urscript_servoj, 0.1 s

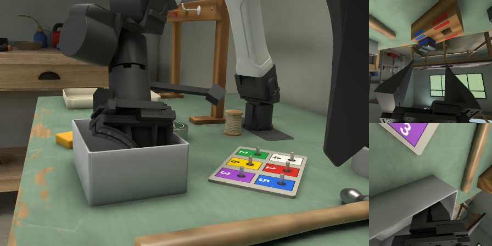R joints 29 26 101 36 66 25, 363 -30 22, 4 49 -87, -15 86 48, 0. L joints -3 -27 127 32 79 -25, 365 302 162, 74 -16 -66, 37 91 20, 75. Camera 499 416 211, -33 -91 -24, -94 33 4
servoj([0.5129, 0.4503, 1.7545, 0.6313, 1.1469, 0.4336]) # right
rq_move(255) # right
servoj([-0.0533, -0.4791, 2.2232, 0.5635, 1.3750, -0.4422]) # left
rq_move(0) # left

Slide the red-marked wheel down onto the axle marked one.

servoj([0.4875, 0.4366, 1.7770, 0.6354, 1.1333, 0.4095]) # right
